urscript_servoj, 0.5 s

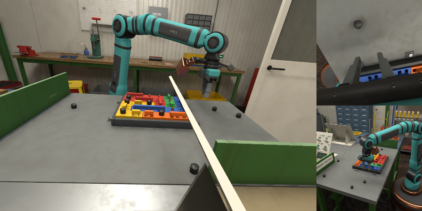R joints -31 4 96 -1 80 143, 611 324 91, 0 -2 -100, 93 -37 1, 37. Camera 1130 -166 303, -83 40 -39, 40 91 7
servoj([-0.5375, 0.0752, 1.6729, -0.0170, 1.3983, 2.4922])
rq_move(169)

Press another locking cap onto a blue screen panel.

servoj([-0.6085, 0.1653, 1.6387, -0.0009, 1.3345, 2.5602])
